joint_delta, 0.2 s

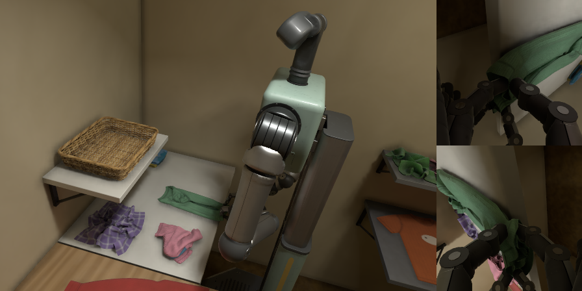R joints -44 27 -39 99 26 6 -153, 211 -123 817, 77 29 -57, -62 11 -78, 0, tips 0 -10 146, 23 83 143, 0 8 148, -23 85 142. L joints 6 23 -111 98 67 -38 -135, 205 -34 837, 62 -36 -70, 76 5 64, 0, tips 0 9 146, 23 -84 143, 0 -8 148, -23 -78 145. Torso joints 934. Base. Camera 49 944 1833, 20 -82 -53, -94 -31 13

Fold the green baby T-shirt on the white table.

Rt500531481i500496502m500455466r500498501 L495490490457501548517500t500469480i500496497m500544466r500499499 B500500500
